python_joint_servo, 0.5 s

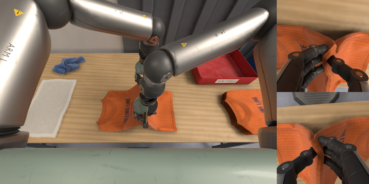R joints 103 17 -102 134 -71 1 116, 322 -21 974, 0 9 -100, -1 100 9, 6, tips 0 -19 145, 23 0 146, 0 5 147, -23 3 146. L joints 110 -2 -119 84 -67 23 -95, 524 -22 971, -1 8 -100, 0 -100 -8, 4, tips 0 16 145, 23 0 145, 0 -6 148, -23 0 145. Torso joints 767. Base. Head 0 57. Camera 125 -1 1480, 54 0 -84, 0 -100 0
right.servo_j([1.803, 0.297, -1.783, 2.340, -1.234, 0.019, 2.026])
right.gripper.move(0.006)
right.move_thumb(0.000, -0.019, 0.145)
right.move_index(0.023, 0.000, 0.146)
right.move_middle(0.000, 0.005, 0.147)
right.move_ring(-0.023, 0.003, 0.146)
left.servo_j([1.920, -0.040, -2.077, 1.473, -1.174, 0.397, -1.657])
left.gripper.move(0.004)
left.move_thumb(0.000, 0.016, 0.145)
left.move_index(0.023, 0.000, 0.145)
left.move_middle(0.000, -0.006, 0.148)
left.move_ring(-0.023, 0.000, 0.145)
torso.move(0.767)
base.move(0.000, 0.000, 0.000)
head.move(0.000, 1.000)

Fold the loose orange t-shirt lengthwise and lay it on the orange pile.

right.servo_j([1.894, 0.362, -1.692, 2.387, -1.230, 0.141, 2.044])
right.gripper.move(0.000)
right.move_thumb(0.000, 0.001, 0.137)
right.move_index(0.023, -0.010, 0.141)
right.move_middle(0.000, -0.007, 0.141)
right.move_ring(-0.023, -0.006, 0.142)
left.servo_j([2.008, -0.068, -2.052, 1.447, -1.254, 0.489, -1.688])
left.gripper.move(0.000)
left.move_thumb(0.000, -0.003, 0.136)
left.move_index(0.023, 0.006, 0.142)
left.move_middle(0.000, 0.008, 0.142)
left.move_ring(-0.023, 0.007, 0.142)
torso.move(0.768)
